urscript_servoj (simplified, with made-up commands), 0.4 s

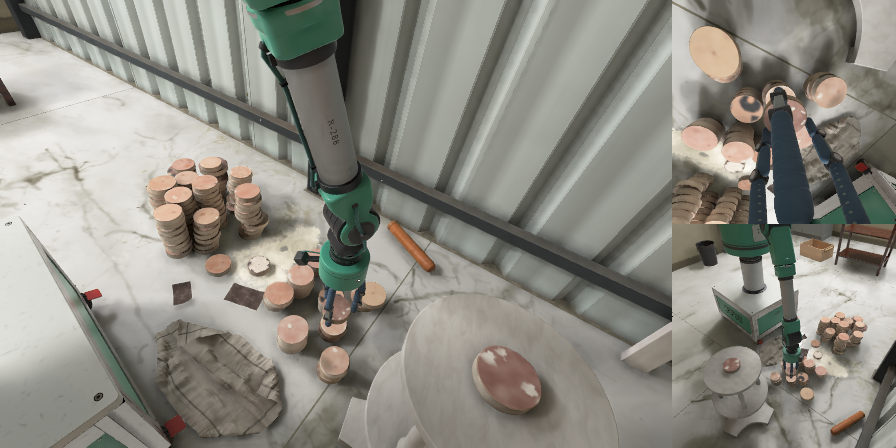R joints 23 90 28 43 0 18 -9, 676 -280 132, 1 0 -100, -24 -97 0, 68. Torso joints 19. Camera 328 -523 814, 56 45 -69, 68 -72 9
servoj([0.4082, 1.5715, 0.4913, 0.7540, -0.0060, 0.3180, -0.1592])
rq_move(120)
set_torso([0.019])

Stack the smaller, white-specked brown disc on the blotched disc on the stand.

servoj([0.4146, 1.3299, 0.5720, 0.9424, -0.0062, 0.2970, -0.1651])
rq_move(143)
